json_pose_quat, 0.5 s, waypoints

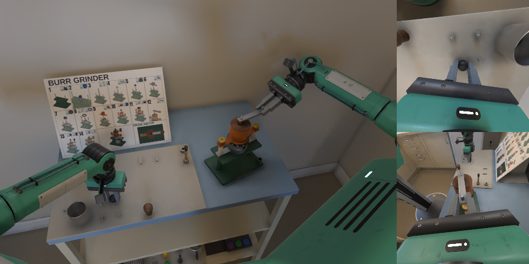R 672 -158 243, -30 83 -48, 94 35 1, 17. L 558 366 22, 0 0 -100, 21 98 0, 24. Base. Camera 26 197 841, 69 -15 -71, -18 -98 3
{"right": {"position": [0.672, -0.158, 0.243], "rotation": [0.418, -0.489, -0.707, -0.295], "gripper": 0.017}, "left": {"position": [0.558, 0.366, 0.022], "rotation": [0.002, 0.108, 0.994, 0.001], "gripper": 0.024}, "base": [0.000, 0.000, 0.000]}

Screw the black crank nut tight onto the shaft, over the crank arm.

{"right": {"gripper": 0.000}, "left": {"position": [0.585, 0.224, 0.117], "rotation": [0.001, -0.168, 0.986, 0.002], "gripper": 0.000}}
